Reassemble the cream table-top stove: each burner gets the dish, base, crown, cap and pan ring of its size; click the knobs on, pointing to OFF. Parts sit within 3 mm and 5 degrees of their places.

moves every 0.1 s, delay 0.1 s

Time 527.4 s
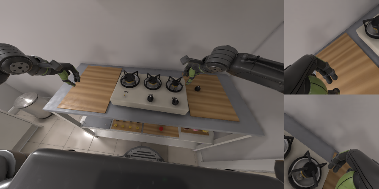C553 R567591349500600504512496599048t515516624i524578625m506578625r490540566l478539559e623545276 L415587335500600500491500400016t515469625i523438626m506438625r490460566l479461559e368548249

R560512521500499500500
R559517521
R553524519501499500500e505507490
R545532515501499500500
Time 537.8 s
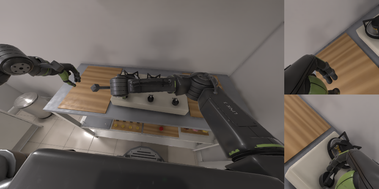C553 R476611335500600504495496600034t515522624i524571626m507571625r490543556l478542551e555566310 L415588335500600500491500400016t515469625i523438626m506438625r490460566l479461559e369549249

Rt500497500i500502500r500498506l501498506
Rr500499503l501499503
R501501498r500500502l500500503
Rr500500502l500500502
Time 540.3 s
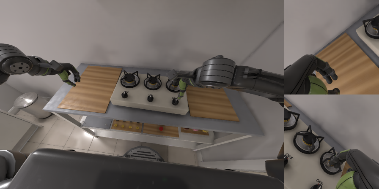C553 R548588325500600502503498600073t515502624i524590626m507591625r490540566l479539559e621552279 L415588335500600500491500400016t515469625i523438626m506438625r490460566l479461559e368549249

R565496490500502499500
R563496490499502500500
R563497490499502500500
R562497491499502500500
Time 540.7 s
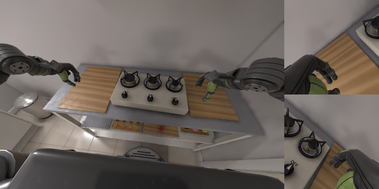C553 R575586321500600501506499600073t515502625i524590626m507591625r490540566l479539559e634551249 L415588335500600500491500400016t515469625i523438626m506438625r490460566l479461559e368549249

R558497492
R547498493500502500500
R532499495
R518499497
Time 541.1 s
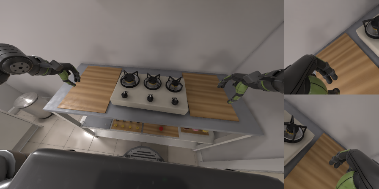C553 R599586318499600500508500600073t515502624i524590626m507591625r490540566l479539559e636549228 L414588335500600500491500400016t515469625i523438626m506438625r490460566l479461559e368549249

R507499499
hold
hold
hold
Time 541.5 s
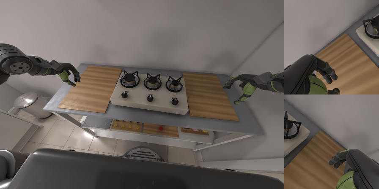C553 R604586317499600500509500600073t515502625i524590626m507591625r490540566l479539559e635548224 L415588335500600500491500400016t515469625i523438626m506438625r490460566l479461559e368549249

hold
R499499500
R499498501
R499498501
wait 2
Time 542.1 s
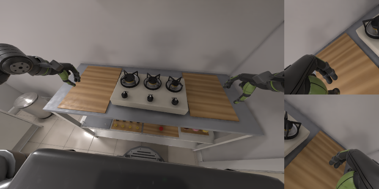C553 R604585318499600500509500600073t515502625i524590626m507591625r490540566l479539559e635548225 L415588335500600500491500400016t515469625i523438626m506438625r490460566l479461559e368549249

hold
hold
hold
hold
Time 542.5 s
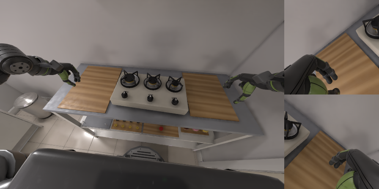C553 R604585318500600500509500600073t515502625i524590626m507591625r490540566l479539559e635548225 L415588335500600500491500400016t515469625i523438626m506438625r490460566l479461559e368549249

hold
hold
hold
hold
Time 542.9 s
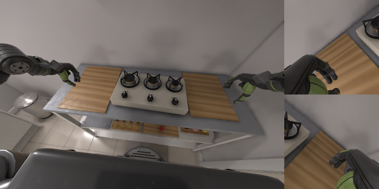C553 R604585318500600500509500600073t515502625i524590626m507591625r490540566l479539559e635548225 L415588335500600500491500400016t515469625i523438626m506438625r490460566l479461559e368549249

done
